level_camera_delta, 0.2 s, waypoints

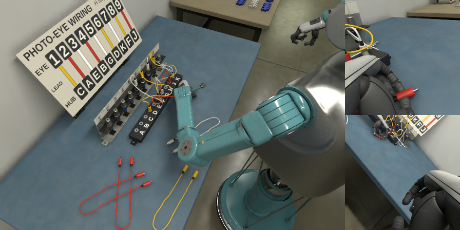R 599 717 943, 0 100 0, -97 0 25, 14, tips 17 26 106, 17 67 108, 6 44 74. L 99 911 822, 50 82 28, 49 0 -87, 2, tips 17 -34 106, 18 -57 108, 6 -43 73. Base. Camera 909, 0 80 60, 100 0 0

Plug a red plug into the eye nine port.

R500500500500500500499t500500500i500499500m500500499 L500497500500500500498t503480487i504518487m500500498 B500500500
